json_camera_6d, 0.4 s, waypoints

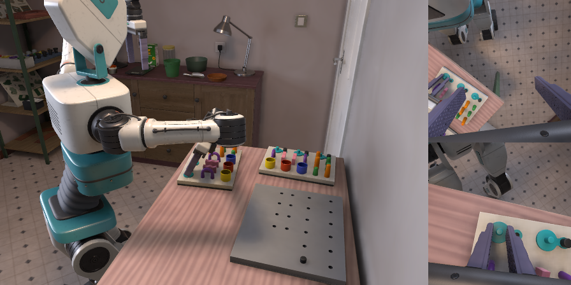R -99 110 1362, -44 76 47, 17 -45 88, 23. L -304 -318 1392, 0 89 45, -56 -37 74, 128. Camera 1555, 0 -89 -45
{"right": {"position": [-0.099, 0.110, 1.362], "rotation": [-0.880, -0.470, -0.067, 0.171, -0.446, 0.879], "gripper": 0.023}, "left": {"position": [-0.304, -0.318, 1.392], "rotation": [-0.830, 0.252, -0.498, -0.558, -0.370, 0.743], "gripper": 0.128}}

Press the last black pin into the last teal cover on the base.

{"right": {"position": [-0.096, 0.083, 1.345], "rotation": [-0.880, -0.470, -0.067, 0.172, -0.446, 0.879], "gripper": 0.023}, "left": {"position": [-0.304, -0.318, 1.392], "rotation": [-0.829, 0.253, -0.499, -0.559, -0.369, 0.742], "gripper": 0.128}}
